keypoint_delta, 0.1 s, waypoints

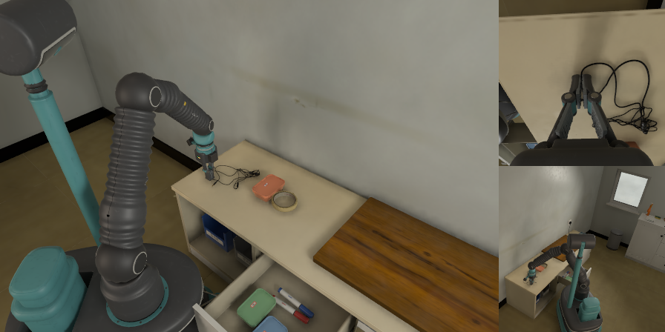R -192 867 1072, 0 100 0, 68 0 73, 1. Camera 1282, -3 61 79, 100 4 0

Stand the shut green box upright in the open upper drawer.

R500500499503499505497499498
